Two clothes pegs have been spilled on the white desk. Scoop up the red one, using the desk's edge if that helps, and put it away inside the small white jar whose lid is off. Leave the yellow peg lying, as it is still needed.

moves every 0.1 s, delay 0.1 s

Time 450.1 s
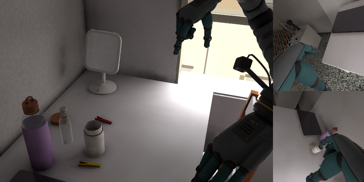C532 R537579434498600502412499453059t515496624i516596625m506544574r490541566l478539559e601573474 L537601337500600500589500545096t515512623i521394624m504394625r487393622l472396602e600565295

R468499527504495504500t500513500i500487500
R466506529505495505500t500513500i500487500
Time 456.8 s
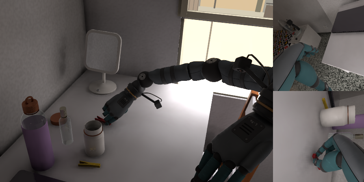C532 R474677474448581528452500412000t515538624i516558626m506544566r491540558l479540553e567614465 L537601337500600500589500545096t515512623i521394624m504394625r487393622l472396602e600565295

R501461496493506496500t501506498i501492497m500501498r499501499l500501499
R501463494490508495500i501493498r499502500l500501500
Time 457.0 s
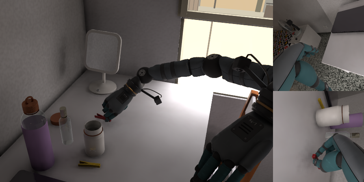C532 R474671474451583527450498414000t515538624i516558626m506544565r490541557l479540552e568610466 L537601337500600500589500545096t515512623i521394624m504394625r487393622l472396602e600565294

R500468494488510494500m500500501
R498471493488511493500t502507498r500500501l500500501
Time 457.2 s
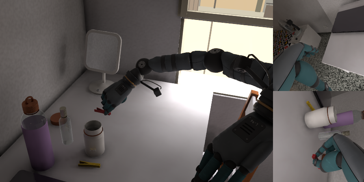C532 R474663473455586524445494417000t515537624i516558626m506545564r490542557l478541551e568606467 L537601337500600500589500545096t515512623i521394624m504394625r487393622l472396602e600565294

R498473491488511493500m500499502
R499474489487510493500
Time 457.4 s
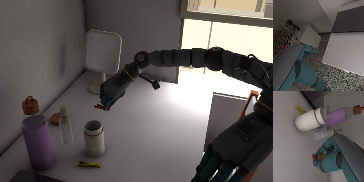C532 R473658472460589520439491421000t515537624i516558626m507545564r490543557l478541552e567605467 L537601337500600500589500545096t515512623i521394624m504394625r487393622l472396602e600565294

R499474489487510493500
R498476487488511493500
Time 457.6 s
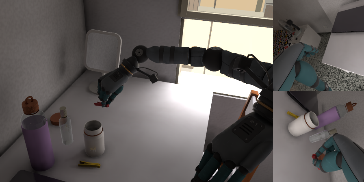C532 R473651469468594513431486429000t515537624i516558626m507544565r490542558l478541552e566605466 L537601337500600500589500545096t515512623i521394624m504394625r487393622l472396602e600565294

R497478485488511493500
R498480484488510493500
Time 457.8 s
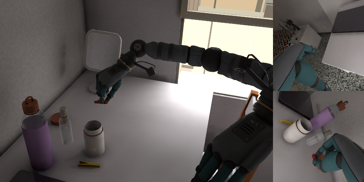C532 R472646466474596506425484436000t515537624i516558626m507544566r490542558l478541552e564604464 L537601337500600500589500545096t515512623i521394624m504394625r487393622l472396602e600565294

R498482484488510494500
R497484483488510494500
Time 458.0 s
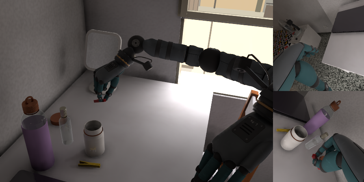C532 R471641462480598499419482444000t515537624i516558626m507544566r490542558l478541552e562604463 L537601337500600500589500545096t515512623i521394624m504394625r487393622l472396602e600565294

R497485481487510493500
R497487480487511493500
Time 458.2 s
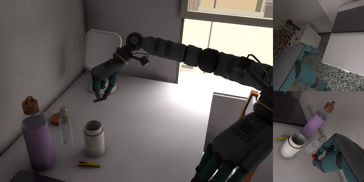C532 R470638459484598491414481452000t515537624i516558626m507544566r490542558l478541552e561604461 L537601337500600500589500545096t515512623i521394624m504394625r487393622l472396602e600565294

R497490480488511493500
R497492480488510493500
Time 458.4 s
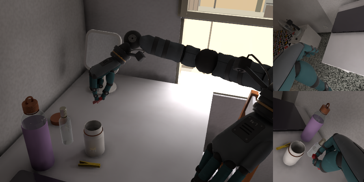C532 R469635454488598482409482462000t515537624i516558626m507544566r490542558l478541552e559604460 L537601337500600500589500545096t515512623i521394624m504394625r487393622l472396602e600565294

R497493480488510494500
R498495480488510494500
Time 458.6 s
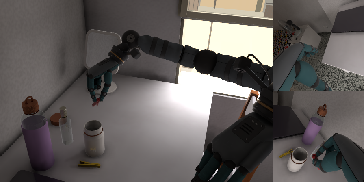C532 R468633449492596474406484471000t515537624i516558626m507544566r490542558l478541552e557604458 L537601337500600500589500545096t515512623i521394624m504394625r487393622l472396602e600565294

R498496480488510493500
R497498481488511493500
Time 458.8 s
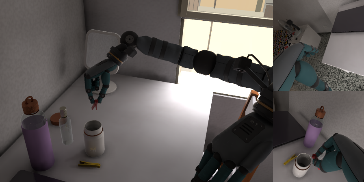C532 R467632445494594465403486479000t515537624i516558626m507544566r490542558l478541552e557604458 L537601337500600500589500545096t515512623i521394624m504394625r487393622l472396602e600565294

R498500482488511493500
R499501483488509494500
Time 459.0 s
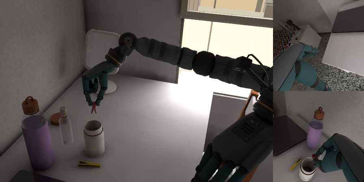C532 R466631440496590457401490489000t515537624i516558626m507544566r490542558l478541552e556604457 L537601337500600500589500545096t515512623i521394624m504394625r487393622l472396602e600565294

R499501486489508495500
R500502490492507496500
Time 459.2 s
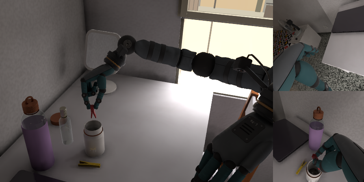C532 R465632436497586449400494497000t515537624i516558626m507544566r490542558l478541552e556605456 L537601337500600500589500545096t515512623i521394624m504394625r487393622l472396602e600565294

R501502493495505497500
R501500496497503498500
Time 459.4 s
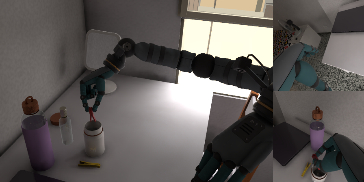C532 R465632434497583444400498503000t515537624i516558626m507544566r490542558l478541552e556606456 L537601337500600500589500545096t515512623i521394624m504394625r487393622l472396602e600565294

hold
hold
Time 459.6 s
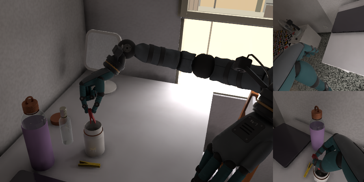C532 R464632433497581442400500505000t515537624i516558626m507544566r490542558l478541552e556606456 L537601337500600500589500545096t515512623i521394624m504394625r487393622l472396602e600565294

hold
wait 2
R503500500
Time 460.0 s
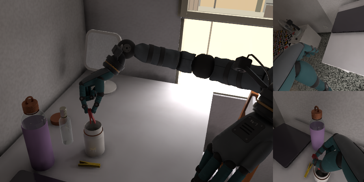C532 R464632433497581441400500505000t515537624i516558626m507544566r490542558l478541552e556606456 L537601337500600500589500545096t515512623i521394624m504394625r487393622l472396602e600565294

hold
hold
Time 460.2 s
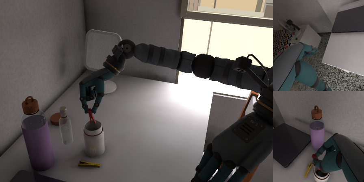C532 R465633433497581442400500505000t515537624i516558626m507544566r490542558l478541552e556606456 L537601337500600500589500545096t515512623i521394624m504394625r487393622l472396602e600565294

hold
R501508500
R501517502
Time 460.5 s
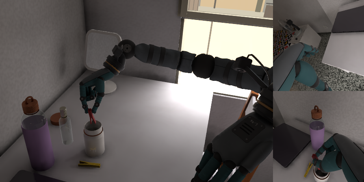C532 R465633433497581442400500505000t515537624i516558626m507544566r490542558l478541552e556606456 L537601337500600500589500545096t515512623i521394624m504394625r487393622l472396602e600565294

R502521504
R503522504
